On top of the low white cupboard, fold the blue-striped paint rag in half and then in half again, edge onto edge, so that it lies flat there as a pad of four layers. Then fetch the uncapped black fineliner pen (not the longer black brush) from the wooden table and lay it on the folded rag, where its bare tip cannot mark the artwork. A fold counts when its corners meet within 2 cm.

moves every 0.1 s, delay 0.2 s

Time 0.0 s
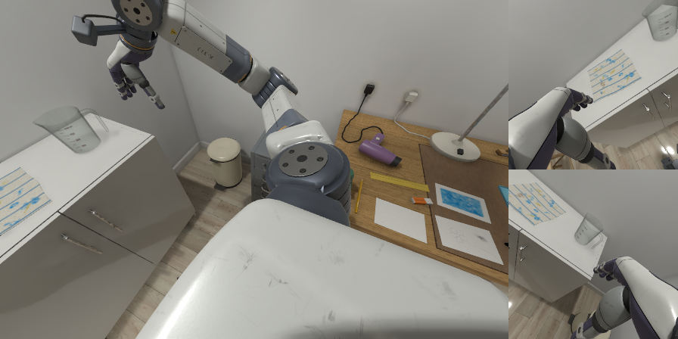C552 R428563356500600500409500540096t515488623i521606624m504606625r487607622l472604602e513565367 L365567263500600500592500460096t515512623i521394624m504394625r487393622l472396602e388551175 E434551

hold
E509499
E530496
E562493
E596489
E625485
E643483
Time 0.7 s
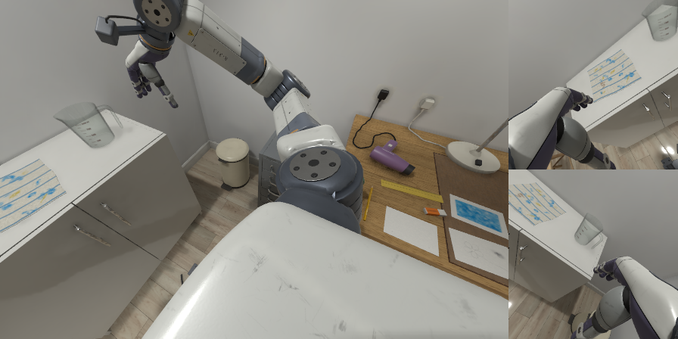C551 R441564362500600500413500549096t515488623i521606624m504606625r487607622l472604602e526565365 L369567275500600500587500451096t515512623i521394624m504394625r487393622l472396602e383551186 E440550

E650482
E644483
E625486
E596489
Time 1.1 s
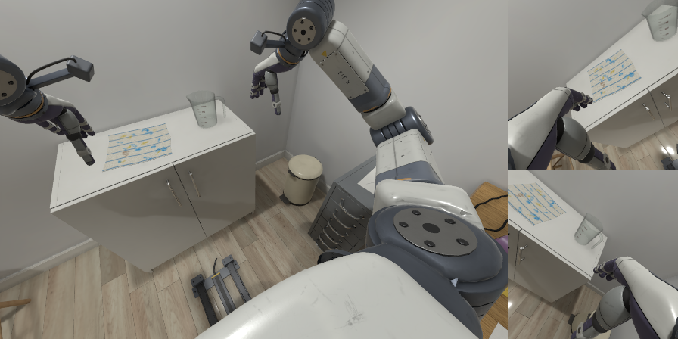C548 R519565373500600500452500588096t515488623i521606624m504606625r487607622l472604602e594566330 L413569337500600500548500412096t515512623i521394624m504394625r487393622l472396602e378552254 E471546

E560493
hold
hold
hold
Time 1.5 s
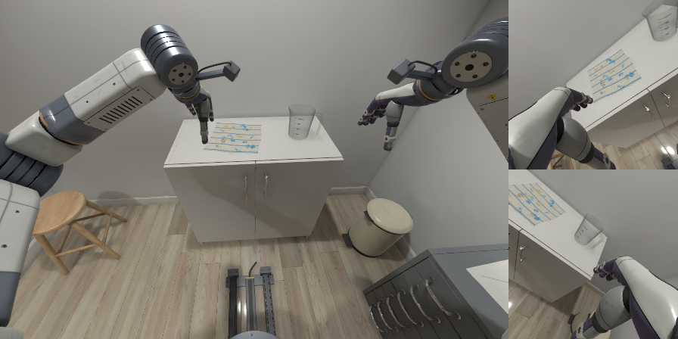C545 R581566349500600500495500600096t515488623i521606624m504606625r487607622l472604602e629567278 L470570364500600500505500400096t515512623i521394624m504394625r487393622l472396602e402554304 E498543

hold
hold
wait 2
B506500500
B516500500
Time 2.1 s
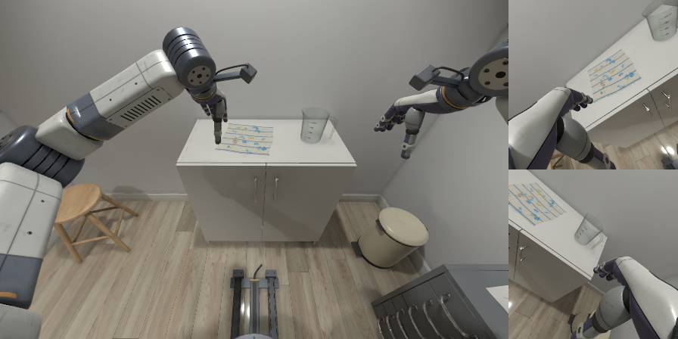C544 R586566346500600500499500600096t515488623i521606624m504606625r487607622l472604602e631568272 L476570365500600500501500400096t515512623i521394624m504394625r487393622l472396602e405554308 E500543

B529500501
B541500501
B552500501
B560499501
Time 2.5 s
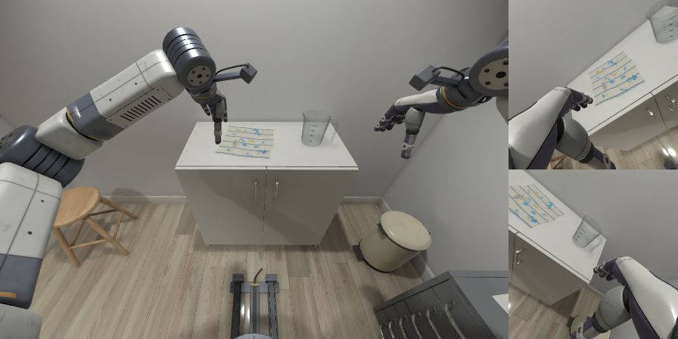C544 R586566346500600501499499600096t515488623i521606624m504606625r487607622l472604602e631568271 L476570365500600500501500400096t515512623i521394624m504394625r487393622l472396602e405554307 E500543

B564499501
B567500501
B568500501
B564499501
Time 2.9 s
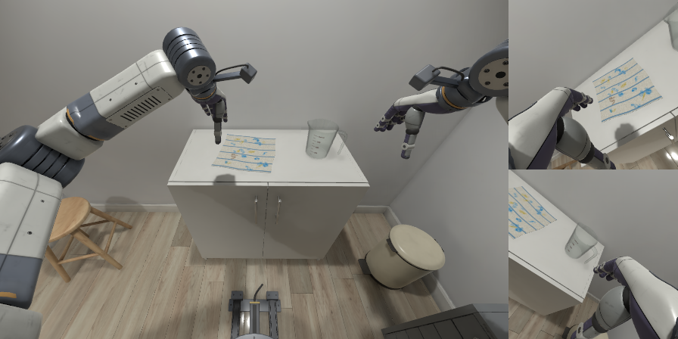C544 R586566346500600500499500600096t515488623i521606624m504606625r487607622l472604602e631568269 L475570365500600500501500400096t515512623i521394624m504394625r487393622l472396602e405554305 E500543

B559499501
B551500501
B541500501
B530499501
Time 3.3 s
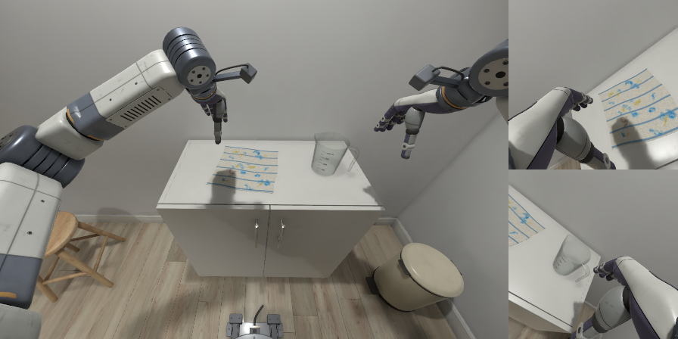C544 R586566345500600500499500600096t515488623i521606624m504606625r487607622l472604602e631567269 L475570365500600500501500400096t515512623i521394624m504394625r487393622l472396602e405554305 E500543

B518500501
hold
hold
hold
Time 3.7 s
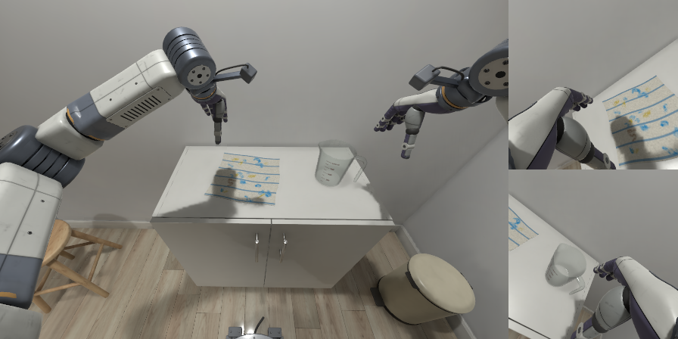C544 R586567345500600500499500600096t515488623i521606624m504606625r487607622l472604602e631567272 L475570365500600500501500400096t515512623i521394624m504394625r487393622l472396602e405554308 E500543

hold
hold
hold
hold
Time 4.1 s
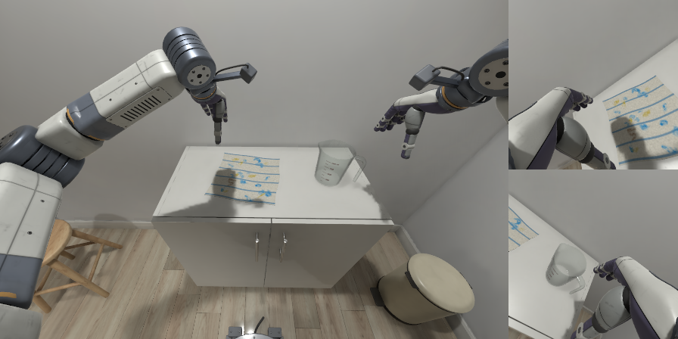C544 R586566346500600500499500600096t515488623i521606624m504606625r487607622l472604602e631568272 L475570365500600500501500400096t515512623i521394624m504394625r487393622l472396602e405554308 E500543

hold
hold
hold
R489504504500501500500t500503501i500497501m500496500r500497500l500498501 L498506503500501500500t500497501i500503501m500504500r500504500l500502501
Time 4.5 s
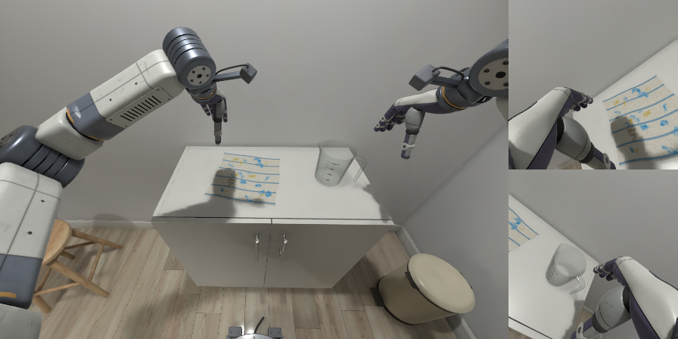C544 R586566346500600500499500600096t515488623i521606624m504606625r487607622l472604602e631568272 L476570365500600500501500400096t515512623i521394624m504394625r487393622l472396602e405554308 E500543

R476508507t500512501i500488501m500488500r500488500l500491505 L497512505500502500500t500489501i500512501m500512500r500512500l500509505
R460513512500502500500m500488500r500488500 L494519508500503500500t500488501m500512500r500512500l500508504
R452516515500503500500t500512500i500489500m500488500r500489500l501493503 L493523510500503500500t500488500i500512500m500512500r500512500l500507503
R448518515500503500500t500511500i500489500m500488500r500488500l501489503e473506535 L492525511500503500500t500489500i500511500m500512500r500512500l501511503
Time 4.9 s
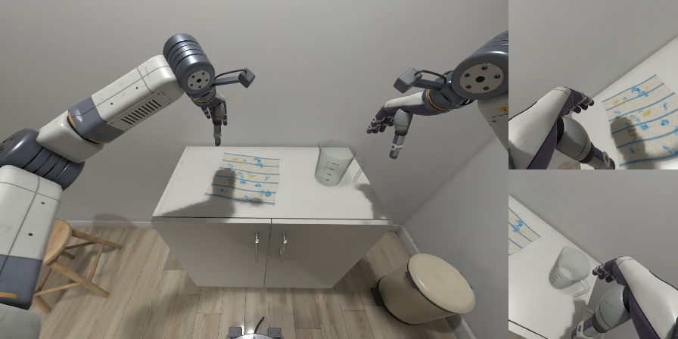C544 R580568347500600500501500600088t515495625i521597626m504598625r487599622l472599605e629568276 L475573366500600500499500400088t515505625i521403626m504402625r488401622l472401605e404555308 E500543

R448518515500503500500t500513500i500488500m500488500r500488500l500488502e474500532 L492525510500504500500t500488500i500512500m500512500r500512500l500513502
R448519515500503500500t500513500i500489500m500488500r500488500l499488501 L493525510500504500500t500487500i500511500m500512500r500512500l500511500
R449520516500504500500t500511500i500490500m500489500r500489500 L493525510500504500500t500489500i500510500m500511500r500511500
R451523516500504500500t501510499i500495499m500497499r500494500l500497499e468504528 L493526510500503500500t500496500i500502500m500501500r500506500l500502499
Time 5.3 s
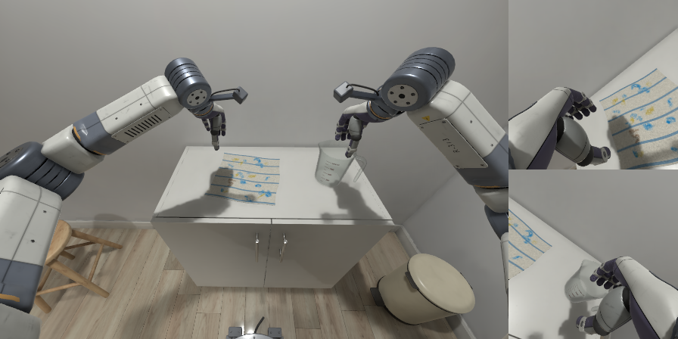C544 R559576353500600500505500600058t515510624i521583626m504584625r488584622l473584610e619571289 L472583370500600500493500400059t515491625i521417626m504416625r488416622l473417611e402561306 E500543

R452527517500503500500t500501500i500496500m500496500r500496500l500498499e469500525 L493527510500503500500t501481497i500511499m500505499r500504500l500502500
R455530518501503500500t500502500i500497500m500498500 L494526509501503500500t500499500i500503500m500501500r500501500
R457533518501503500500t501518496i500488498m500493499l500499500 L494526509501503500500t501484497i500512498m500508499
R461538518500503500500t499500500i500499500m500499500 L494526509500503499500t499506501i500497500m500501500
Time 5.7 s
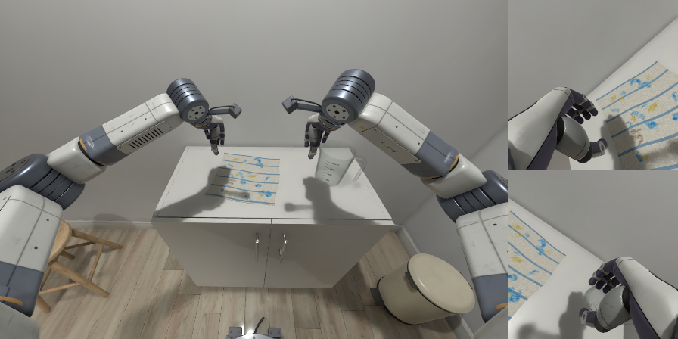C544 R539586360500600499510501600042t515519624i521576625m504576625r488576622l472578609e606571300 L469594374500600499489499401035t516476624i521427625m504424625r488425622l473422609e400566305 E500543

R465540517500503500500 L494526509500502499500
R471537515500503501500t499490502i500506501 L494522508500502500500
R477531513501503501500 L495518506
R484522510 L497513504500501500500
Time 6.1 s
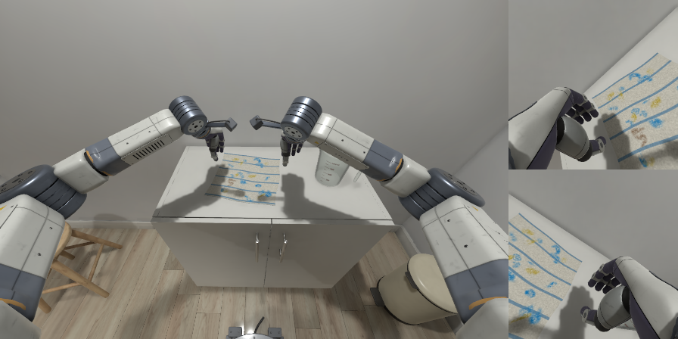C544 R524601367501600499514501599038t515521624i521573625m504574625r488575622l472577609e593576307 L467604378500600500485500401037t515478624i521427625m504426625r488425622l473423609e399571303 E500543

R488515506 L498509503500501500500e499502499
R494507503 L499504502e498498499
R498503501500500500500
hold
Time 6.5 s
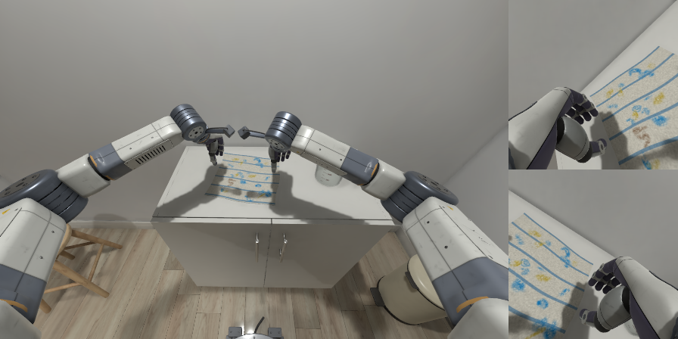C544 R517609371500600500516500599041t515519625i521574625m504574625r488575622l472577609e586580309 L465609380500600499483499401039t515480624i521426625m504426625r488425622l473423609e398574302 E500543

hold
L500500500
R500503501 L500504501
R501510502 L501510502
R502518504 L502519504
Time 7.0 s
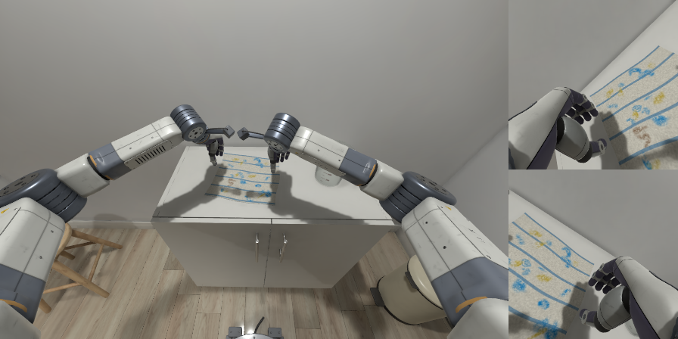C544 R517610371500600500516500599041t515519625i521574625m504574625r488575622l472577609e586581309 L465609380500600500483500401039t515480624i521426625m504426625r488425622l473423609e398573302 E500543

R502526506500501500500e499513496 L502526505501500500500
R502530508e498516495 L502531507
R502531508 L503532509
R503527509 L503528510
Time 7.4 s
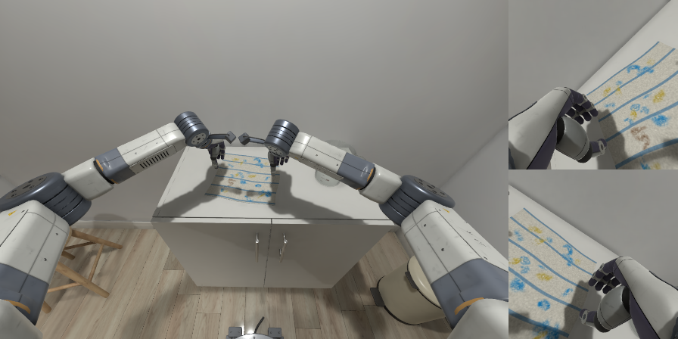C544 R518616373500600500517500599041t515519625i521574625m504574625r488575622l472577609e586583308 L466616381500600500483500401039t515480624i521426625m504426625r488425622l473423609e399576302 E500543

R502524509 L502523509
R501518508 L501518508
R501513506 L501513506
R501507504 L500508503
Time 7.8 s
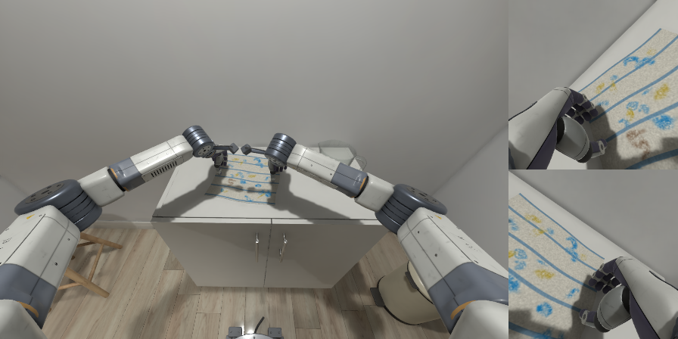C544 R518627376500600500517500599041t515519625i521574625m504574625r488575622l472577609e585588307 L467627385500600500483500401039t515480624i521426625m504426625r488425622l473423609e402581303 E500543

hold
L500501500
hold
Lt501501500
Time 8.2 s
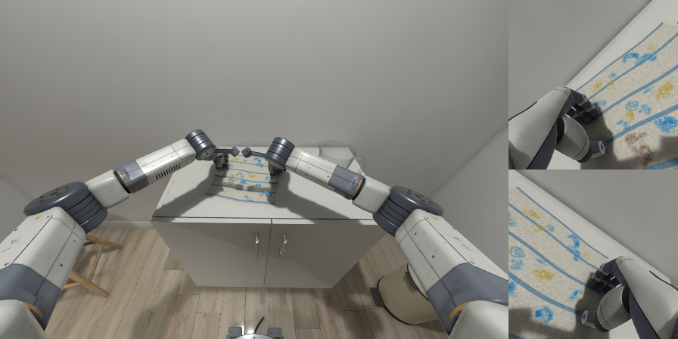C544 R519631378500600500517500599041t515519625i521574625m504574625r488575622l472577609e584589307 L467631387500600501483500401039t515480624i521426625m504426625r488425622l473423609e404583303 E500543

R500501500
R500502500 L500502500
R500503500
R500504500 L500503500
Rt501500500
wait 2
Rt501506500i500495500m500495500r500495500l500495500 Lt500496500i500504500m500504500r500505500l500505500
Rt501505500
Ri500495500r500495500l500495500 L500504501t500496500i500504500m500504500r500505500l500505500
Rt500505500i500495500m500496500r500495500l500495500 L500504501t500496500i500504500m500504500r500505500l500505500
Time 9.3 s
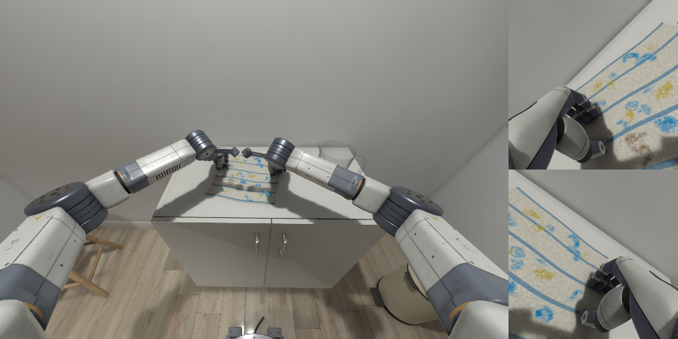C544 R519631378500600500517500599039t515519624i521574625m504573625r488574622l472576609e584589307 L467631387500600501483501401039t515480624i521426625m504426625r488426622l473424609e404583303 E500543

Ri500495500m500496500r500495500l500495500 Lt500496500i500504500m500504500r500505500l500505500
Rt500505500i500495500m500496500r500495500l500495500 Lt501495500i500504500m500504500r500505500l500505500
Rt500505500i500495500m500496500r500495500l500495500 Lt501495500i500504500m500504500r500505500l500505500
Rt500506500i500495500m500496500r500495500l500495500 Lt501494500i500504500m500504500r500505500l500505500
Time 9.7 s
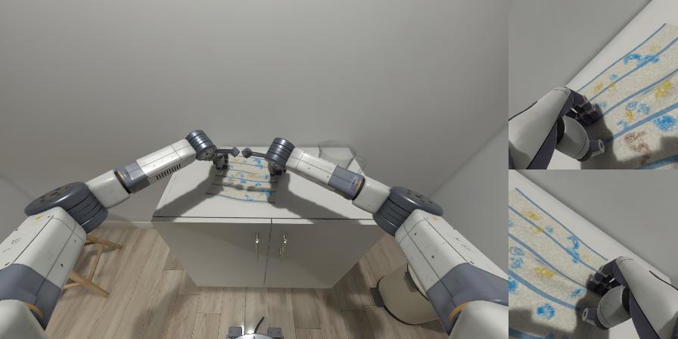C544 R519631378500600500517500599028t515524625i521567625m504567625r488567622l472569609e584589307 L467631387500600501483501401031t514478624i521431625m504432625r488433622l473431609e404583304 E500543

Rt500506500i500495500m500496500r500495500l500495500 Lt500494500i500504500m500504500r500505500l500505500
Rt500506500i500495500m500496500r500494500l500495500 Lt500494500i500504500m500504500r500505500l500505500
Rt500506500i500495500m500496501r500494500l500495500 Lt500493499i500505500m500504500r500505500l500505500
Rt500507500i500494500m500496501r500494500l501495500 Lt500493499i500505500m500504500r500505500l500505500
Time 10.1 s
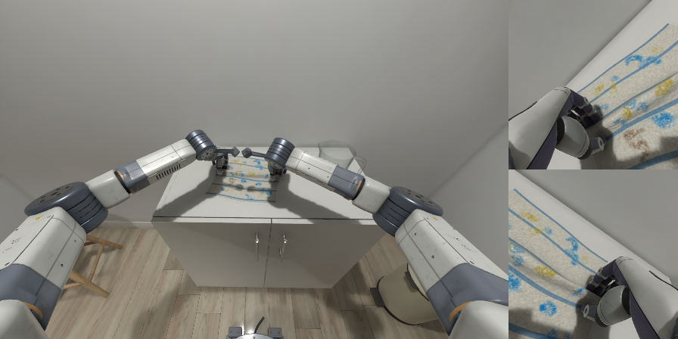C544 R519631378500600500517500599018t515529625i521561626m504562625r488561622l472563609e584589307 L467631387500600500483500401023t515475625i521436625m504437625r488439622l473437609e404583304 E500543

Rt500507500i500494500m500495500r500494500l501495500 L500504502t501493499i500505500m500504500r500505500l500505500
Rt500507500i500494500m500494500r500494500l500495500 L500503501i500505500m500504500r500505500l500505500
Rt501508499i500494499m500494500r500494500l500495500 Lt500496500i500505500m500504500r500506500l500505500
R501504501t501509499i500493498m500494500r500495499l500495500 L499504500t500496500i500505500m500504500r500506500l500505500
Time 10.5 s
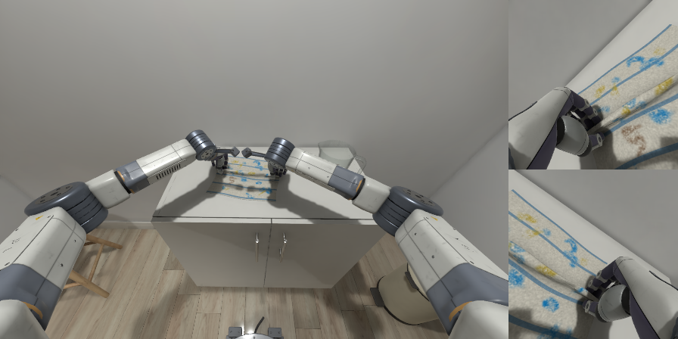C544 R519631378500600500517500599005t514536625i521554626m504556626r487553622l473556609e584589307 L467631387500600501483501401010t515467624i521443625m504442625r488446622l472444609e404583303 E500543

Rm500494499l500495500 Lt500496500i500505500m500504500l500505500
Rt501508498i499496499m500498499 Lt500496500i500505499m500504500
Rt501515495i499492497m500497498 Lt500495500i500505499m500505500
R501504501t502522492i498488495m500495497 Lt500494500i500505499m500505500
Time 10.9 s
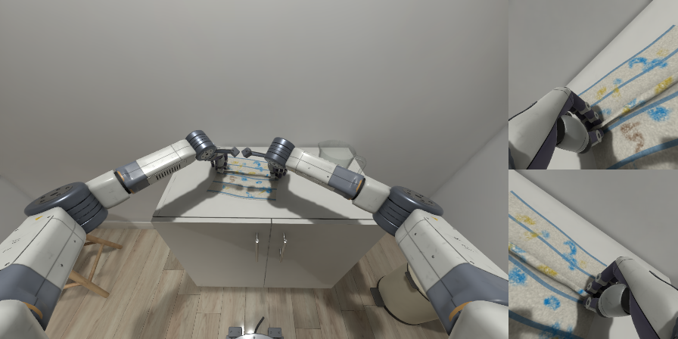C544 R519631378500600500517500599000t515537626i522552626m504551626r487547621l472550609e584589307 L467631387500600501483501401002t515464624i521448626m504447625r488452622l472449609e404583303 E500543

Rt502523491i499487495 L500505501t500499500m500505500
Lt500491497i499506498m500503499
R501504501 L499505500t501483494i499510496m500504497
R501504501 Lt502477492i499512495m500505497
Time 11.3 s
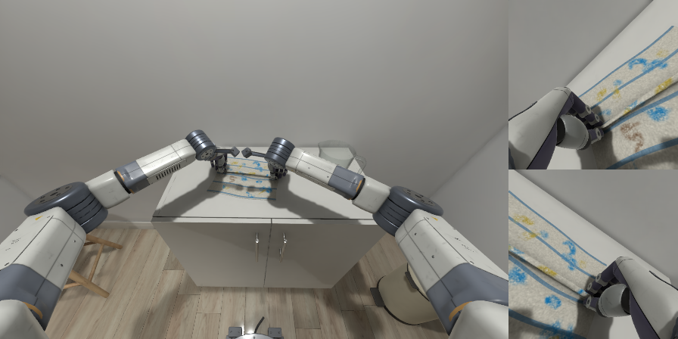C544 R519631378500600500517500599000t515539626i521552626m503550625r487547621l472548609e584589307 L467631387500600501483501401000t515463625i521449626m504450626r488453622l472451609e404583303 E500543

Rm501495498
hold
hold
R501495504 L499495503
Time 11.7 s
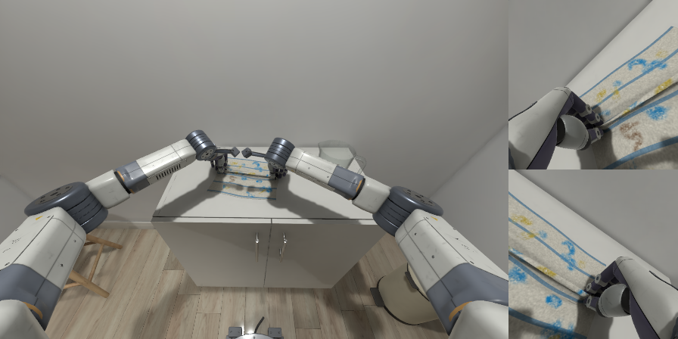C544 R519631378500600500517500599000t515540625i523551626m503550625r487547621l472548609e584589307 L467631387500600501483501401000t515461625i524450626m503451625r488453622l472451609e404583303 E500543

R502485507499499499500 L499486506499499500500
R502472513500498499500 L499473510
R502465517500497500500 L499466512500498500500
R502464524500496500500 L499463518500496500500
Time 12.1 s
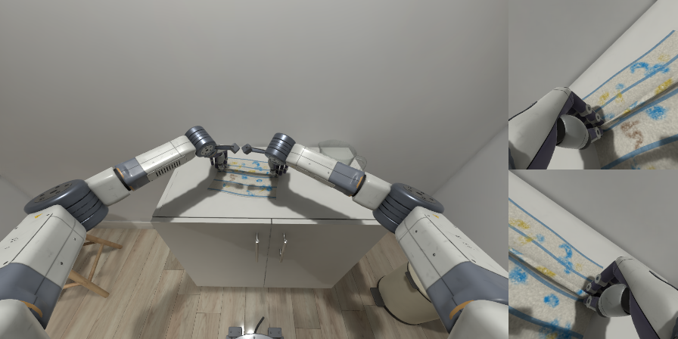C544 R519627379500600499516501599000t515540625i523551626m503550626r487547621l472548609e584588307 L467627388500600500484500401000t515461625i524449626m503451626r488453622l472451609e405582303 E500543

R502469531500496500500 L500468524500495500500
R502474536500496500500 L501472529500495500500
R502476537500495500500 L501474531500495500500
R502476537500495500500 L500474531500495500500
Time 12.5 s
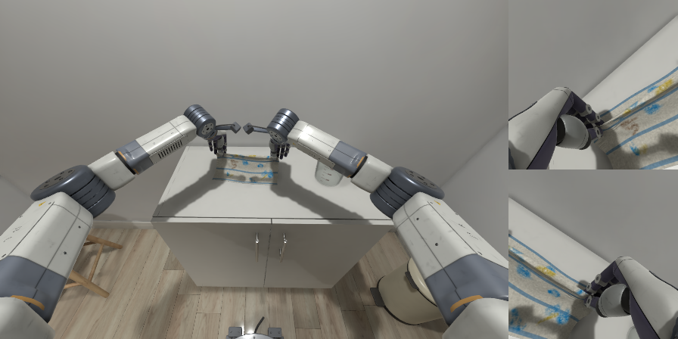C544 R519613392500600499510501599000t515540625i523551626m503550626r487547621l472548609e579577313 L467612397500600500490500401000t515461625i524449626m503451626r488453622l472451609e412574309 E500543

R502476535501495500500 L501475527501495500500
R502481525502495500500 L501483511502495500500e510485506
R502487512503496500500e496496501 L500493493503496501500e490496497
R501499490504497500500e515509496 L499504476504497500500
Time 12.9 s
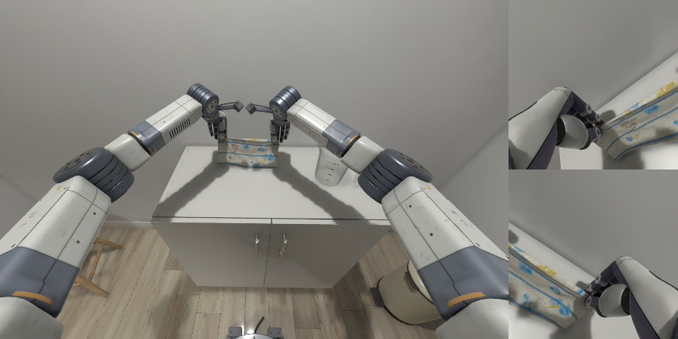C544 R520604404500600499504500600000t515540625i523551626m503550626r487547621l472548609e572570316 L468604407501600500496500400000t515461625i524449626m503451626r488453622l472451609e420568313 E500543

R500510471504499500500e529520490 L499512466504499500500
R501518460504500500500 L499517462503500500500
R501518459504500500500 L500516462503500500500
R500516464503500500500 L499515467503500500500
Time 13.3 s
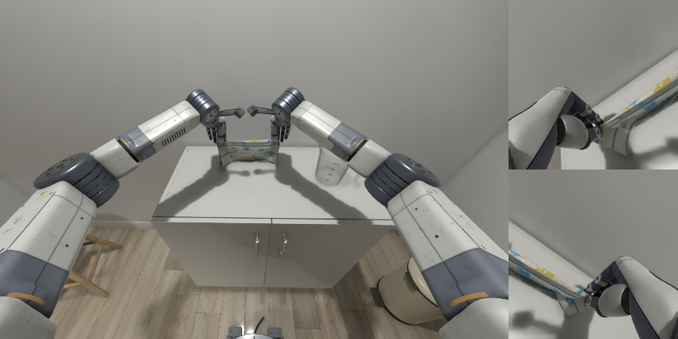C544 R520606396500600505501495600000t515540625i523551626m503550626r487547621l472548609e580575313 L468606396500600506499506400000t515461625i524449626m503451626r488453622l472451609e410571309 E500543

R500513470502500500500 L499512472
R500510479501500500500 L499510480501500500500
R501508485 L499507486
R501504492500500500500 L500504492
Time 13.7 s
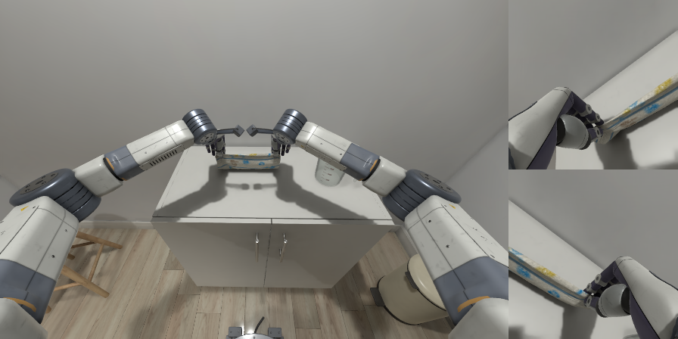C544 R520611384500600509501491600000t515540625i523551626m503550626r487547621l472548609e588580309 L467611385500600509500509400000t515461625i524449626m503451626r488453622l472451609e402576304 E500543

hold
hold
hold
R500501499 L499501499501500500500
R500505491503500500500 L499505491503500500500
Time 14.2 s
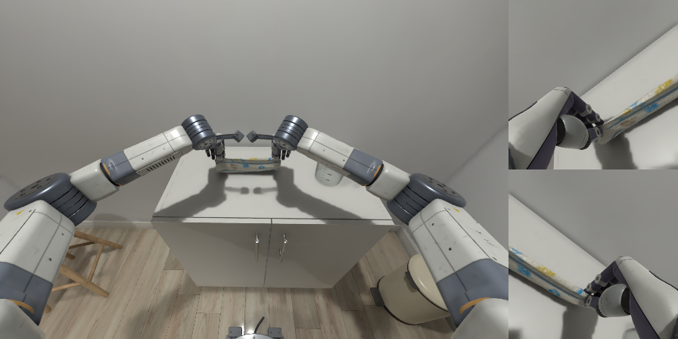C544 R520612382500600510501490600000t515540625i523551626m503550626r487547621l472548609e589581308 L467612383500600509499509400000t515461625i524449626m503451626r488453622l472451609e401577303 E500543

R500510482506500500500 L499510482505500500500e487506490
R500516471509500499500 L500517471508500500500e481510484
R500519465510500499500 L499519465511500500500
R500520465510500500500 L499520465510500500500
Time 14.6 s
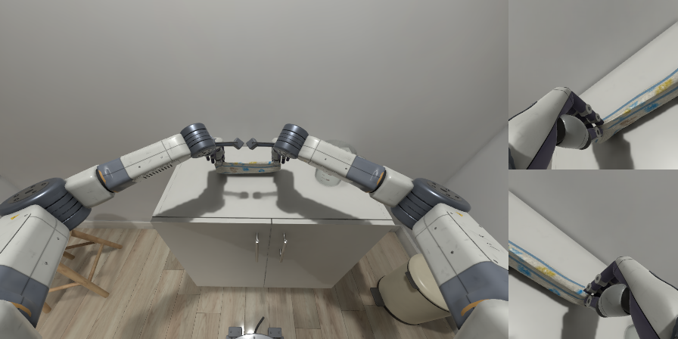C544 R520614378500599515501485599000t515540625i523551626m503550626r487547621l472548609e591582306 L467614378500599514500514401000t515461625i524449626m503451626r488453622l472451609e398578301 E500543

R499517471508500500500 L499516471509500500500
R498514475507500500500e513486498 L500515475507500500500
R498514477507500500500e511454511 L500515477506500500500
R499513480506500500500e504432520 L500514479506500500500
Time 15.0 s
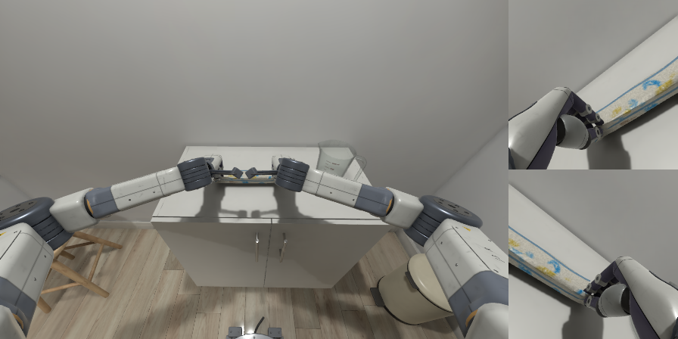C544 R520622365501596528501472596000t515540625i523551626m503550626r487547621l472548609e598589300 L467621366500596528500528404000t515461625i524449626m503451626r488453622l472451609e391584294 E500543

R500513482504500500500e492432521 L499513482505500500500
R501511486503500500500e484441518 L499511486504501500500
R503508491502500500500t502519493i497489496m501496498r500501501l500502500e483456513 L500508491t501483494i496510496m501504498r500499500l500498500
Rt501507497i497499499m501504499r499509501l499508501e490477507 L501505495501500500500t501494497i497501499m501496499r499492500l499493501
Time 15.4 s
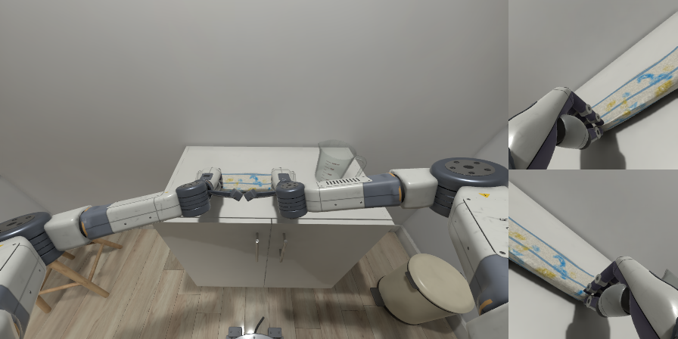C544 R519627357500593536500464593000t515540625i523551626m503550626r487547621l472548609e599568306 L467627358500593536500536407000t515461625i524449626m503451626r488453622l472451609e388589288 E500543

Rt501493499i499511500m500513500r499519502l499517501 L500501499t500507499i499489500m501486500r500486501l499483501
R501501500t501486499i499515499m500514499r499521501l500520500 Lt500513500i499486500m501486500r500485500l500482500
Rt501485499i499517499m500514500r501512499l501514499 Lt500515500i499483499m500486500r501491499
Rt500490500i499510499m500507500l501506499 Lt500509501i499491500m500493500r500492499l501493499
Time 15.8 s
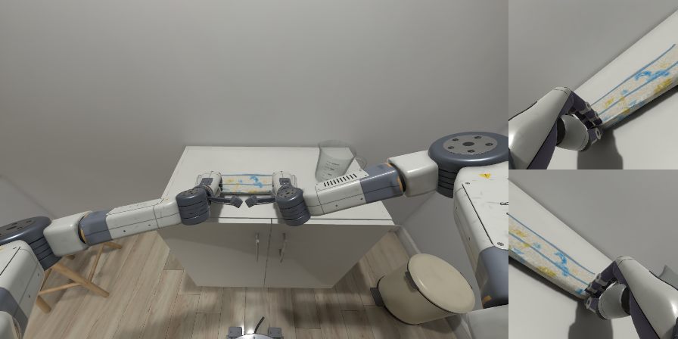C544 R520628356500593537500463593004t515538624i522555626m504558625r486560623l471560610e594556309 L467628356500593537499537407004t515462624i522444626m504442625r487443622l471440610e388591287 E500543

Rt500497501i499503500 Lt500503500
Rt500500501i500499500 Li500501500
R502492494497500500500 L501494497497501500500t500509500i500492500m500491500r500490500l500491500
R504477484490499500500 L502481489492504501500t500509500
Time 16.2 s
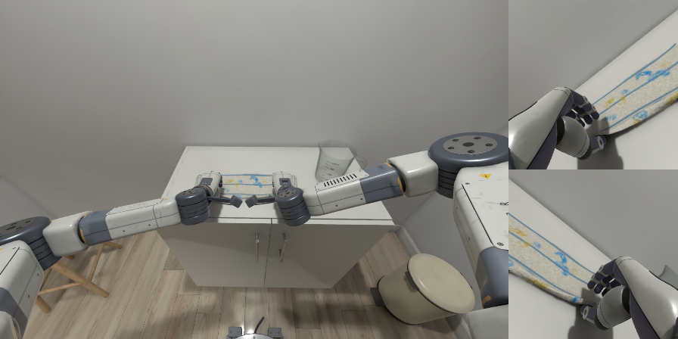C544 R520629356500593537500463593028t515525625i521568625m504568625r488567621l472570609e595556309 L467628356500593537499537407027t515474624i521432626m504433625r487433621l472430609e388590287 E500543

R512465477486497499500 L504473486489508502500
R524462477484494499500 L506476491489512503500
R533465480484492499500 L507483499491515503500r500499500
R537467484485491499500 L508488504493517502500
